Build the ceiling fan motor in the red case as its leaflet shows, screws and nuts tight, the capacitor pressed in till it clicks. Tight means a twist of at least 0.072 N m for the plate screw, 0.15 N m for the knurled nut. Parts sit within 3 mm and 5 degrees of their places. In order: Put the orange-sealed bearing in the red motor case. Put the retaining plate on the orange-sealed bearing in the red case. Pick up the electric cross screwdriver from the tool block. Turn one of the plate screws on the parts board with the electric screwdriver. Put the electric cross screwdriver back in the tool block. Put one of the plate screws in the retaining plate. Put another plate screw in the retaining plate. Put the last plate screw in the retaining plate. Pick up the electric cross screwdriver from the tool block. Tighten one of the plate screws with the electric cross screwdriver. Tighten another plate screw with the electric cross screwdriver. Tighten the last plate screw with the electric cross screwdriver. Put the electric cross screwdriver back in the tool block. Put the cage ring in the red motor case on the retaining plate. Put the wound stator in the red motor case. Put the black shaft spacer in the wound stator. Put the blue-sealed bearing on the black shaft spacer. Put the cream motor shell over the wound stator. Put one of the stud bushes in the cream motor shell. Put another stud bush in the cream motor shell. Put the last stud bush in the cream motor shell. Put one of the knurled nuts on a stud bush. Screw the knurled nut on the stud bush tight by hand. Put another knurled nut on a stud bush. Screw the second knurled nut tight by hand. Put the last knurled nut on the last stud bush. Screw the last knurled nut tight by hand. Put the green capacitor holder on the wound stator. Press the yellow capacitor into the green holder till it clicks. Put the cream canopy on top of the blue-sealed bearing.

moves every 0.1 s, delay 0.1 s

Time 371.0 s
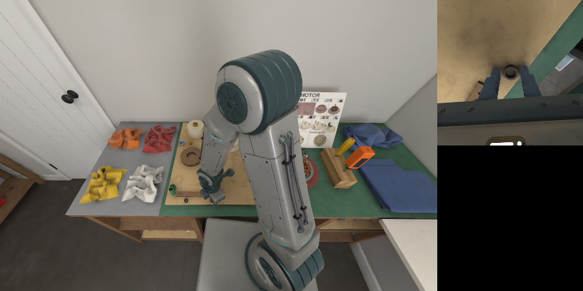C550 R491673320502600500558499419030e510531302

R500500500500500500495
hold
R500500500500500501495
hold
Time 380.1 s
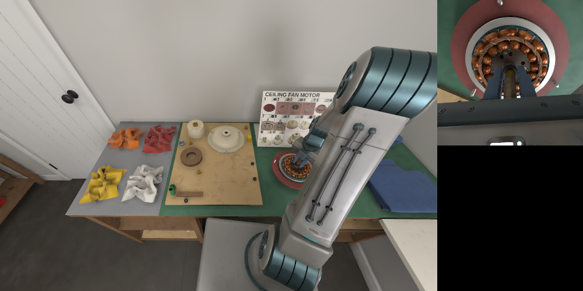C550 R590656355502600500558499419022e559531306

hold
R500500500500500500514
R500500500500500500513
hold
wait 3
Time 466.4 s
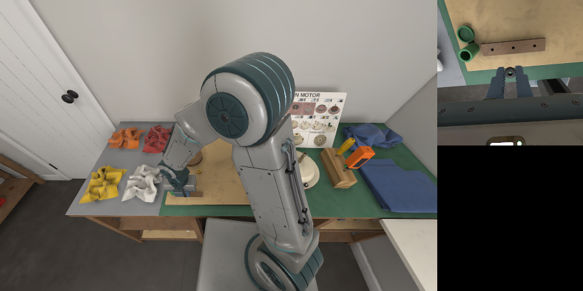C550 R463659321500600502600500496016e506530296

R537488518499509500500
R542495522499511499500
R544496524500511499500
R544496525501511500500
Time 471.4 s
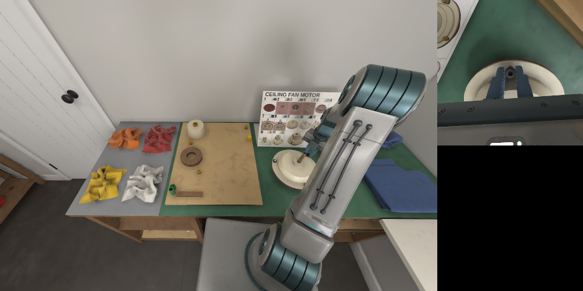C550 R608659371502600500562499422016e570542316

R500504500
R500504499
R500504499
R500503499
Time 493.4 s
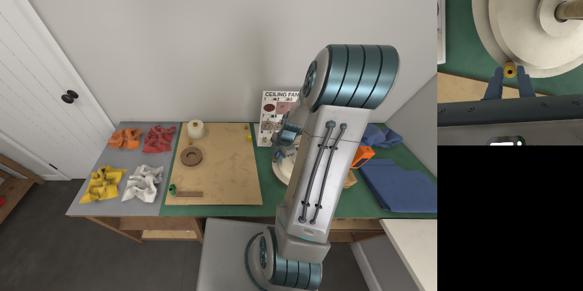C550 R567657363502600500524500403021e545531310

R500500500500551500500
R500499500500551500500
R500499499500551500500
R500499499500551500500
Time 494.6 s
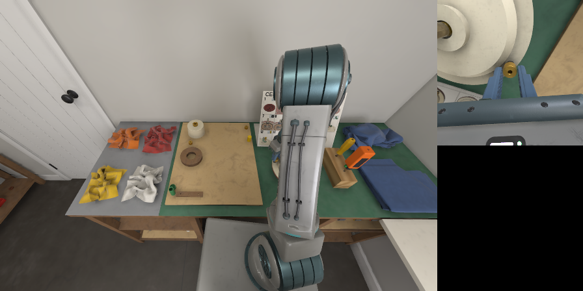C550 R567657361500600498409500458035e534533313

R500501500499478500500
R500500500499460500496
R500500500500452500500
R499500500500450500500
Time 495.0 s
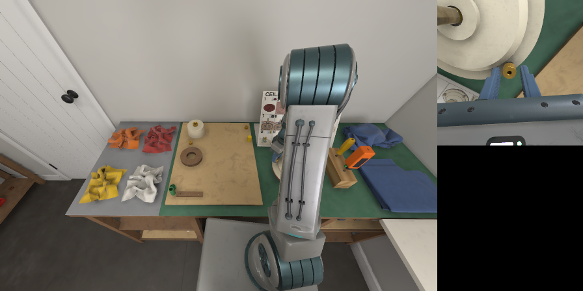C550 R567657361501600498426499433027e536533313

R499500500500450500500
R500500500500451500500
R501500500500451500500
R501500500500455500503
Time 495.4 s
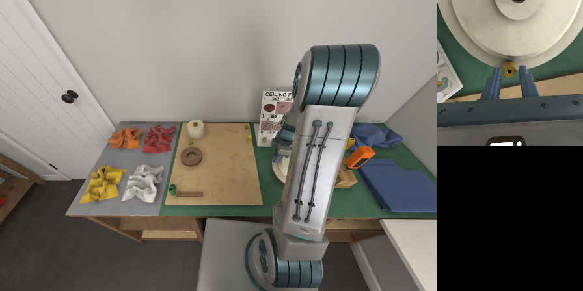C550 R567657363502600499490499400027e542531311

R500500500500473500500
R500500500500491501500
hold
R500500500500500500496
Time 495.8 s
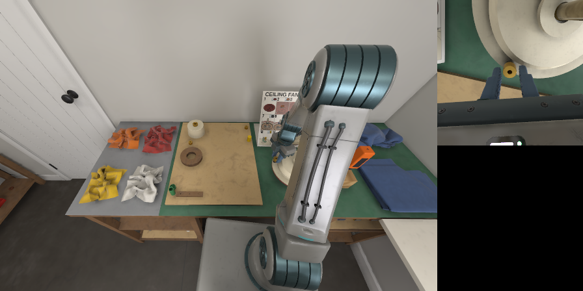C550 R567657363502600500532499405030e545531310

hold
R500499500500500500496
hold
R500500500500500500496
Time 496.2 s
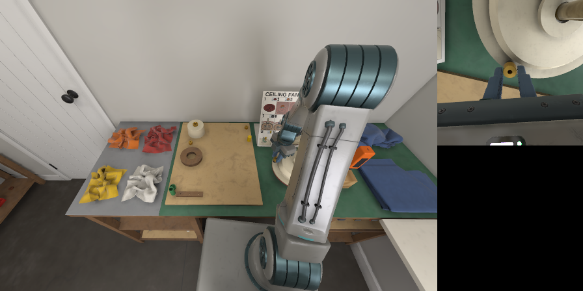C550 R567657363502600500532499405022e545531310

hold
R500500500500505500500
R500500500500522500500
R499500499500539500496
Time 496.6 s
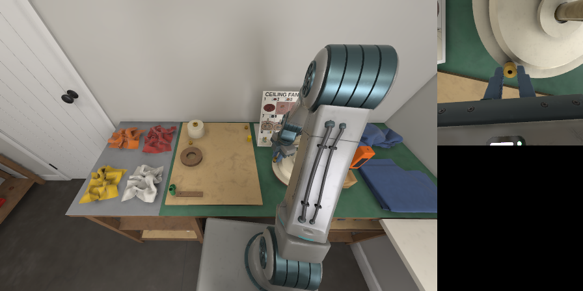C550 R567657363502600500530499405021e545531310

R500501499500546500500
R500501499500547500500
R500501499500548500500e490502504
R500501499500548500500
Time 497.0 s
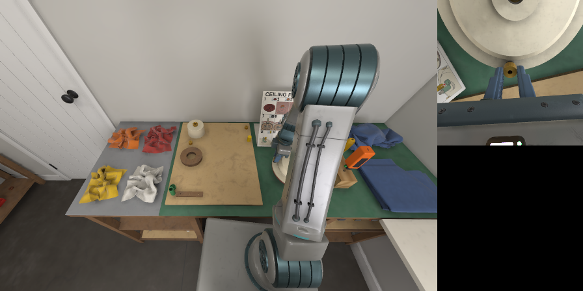C550 R567657362502600499469500405021e540532311

R500501499500548500500
R500501499500543500514
R500501499500526500505
R500500499500510500496
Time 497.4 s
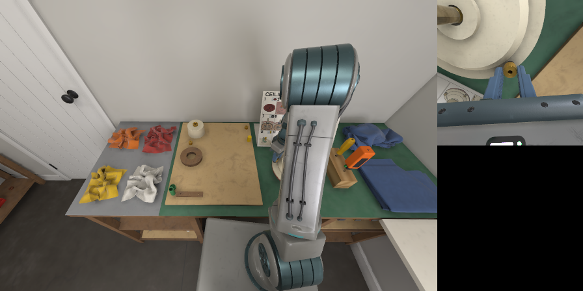C550 R567657361501600499416500446034e535533313

hold
R500500500500495500500
R500500500500478500495
R500500500500462500500
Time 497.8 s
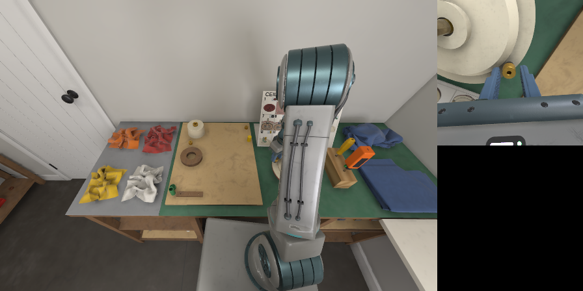C550 R567657361500600498413500451030e535533313

R500500500500454500500
R500500500500453500500
R500500500500453500500
R500500500500453500500
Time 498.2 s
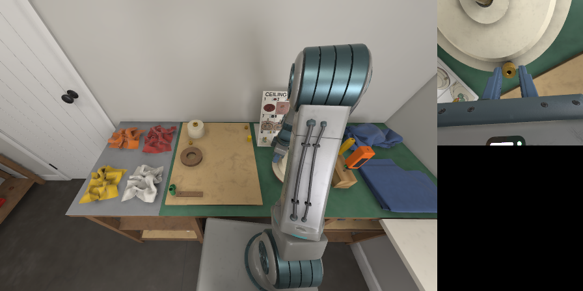C550 R567657362501600499457500410025e540532312

R500500500500453500500
R500499500500457500500
R500499500500474500500
R500500500500491500500
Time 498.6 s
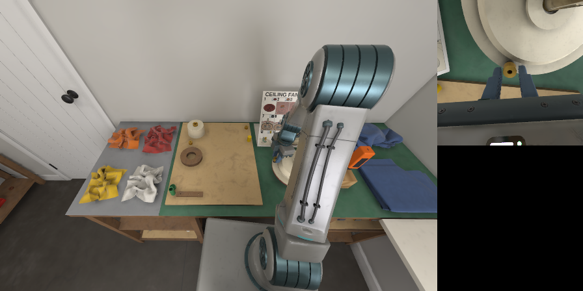C550 R567657363502600500523500403025e545531310

hold
R500500500500500500496
hold
R500500500500501500496
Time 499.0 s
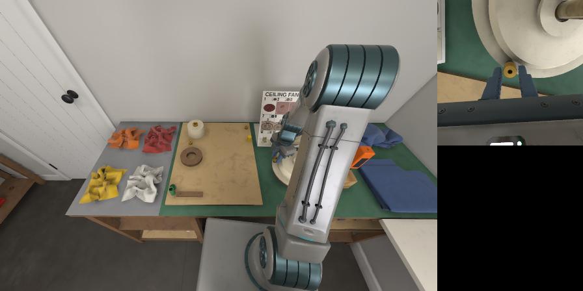C550 R567657363502600500532500405024e546531310

R500500500500501500496
hold
R501500500500500500496
R501500500500504500500
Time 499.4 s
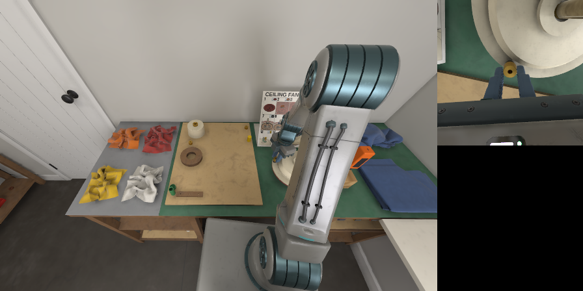C550 R567657363502600500531500405021e546531310

R501500500500521500500
R501500500500538500500
R500500500500546500500
R500500500500547500500
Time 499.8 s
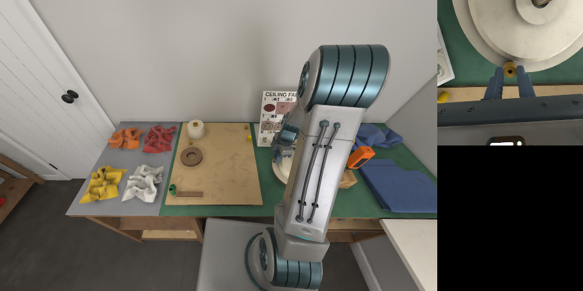C550 R567657363502600500494500400021e544531311

R500500499500547500500
R501500499500547500500
R500500498499547500500
R500500498499542500500
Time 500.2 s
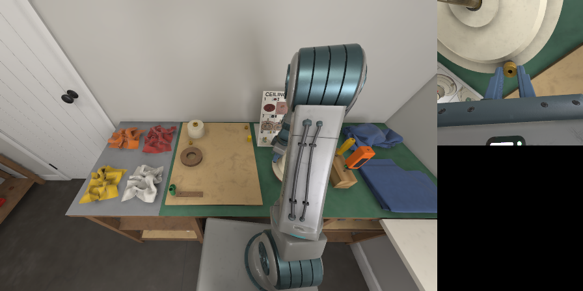C550 R567657362501600499432500427021e538532312

R500499498499526500500
hold
hold
R500500499500500500500
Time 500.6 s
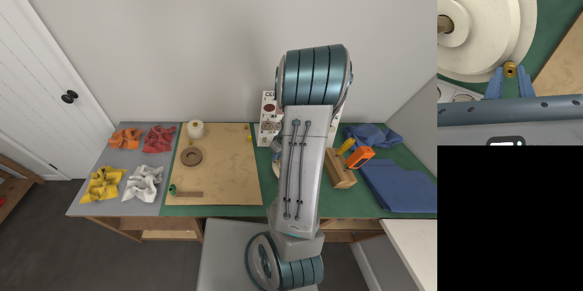C550 R567657362500600499412500452021e534533313

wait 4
R500500500500500500500
hold
hold
hold
R500500500500500500514
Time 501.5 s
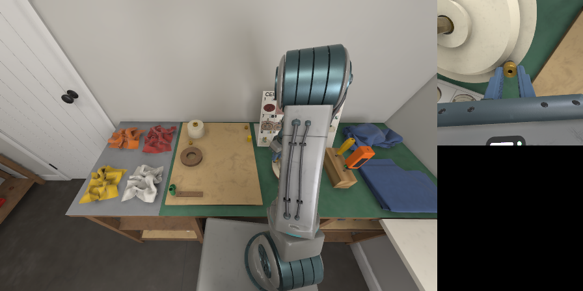C550 R567657362500600499412500453021e534533314

R500500500500500500505
hold
hold
R500500499500493500500
